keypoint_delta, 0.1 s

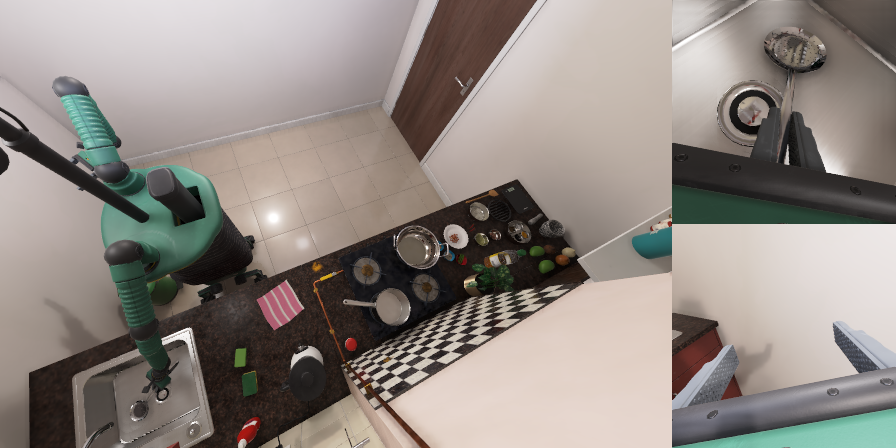R -1162 1132 634, -59 23 -77, -81 -11 58, 110. L -769 1588 -328, -37 77 -53, -83 -1 56, 13. Base. Camera 2321, 11 92 38, 99 -12 0

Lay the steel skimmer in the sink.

R500500500 L500519499512500491492499506 B500500500
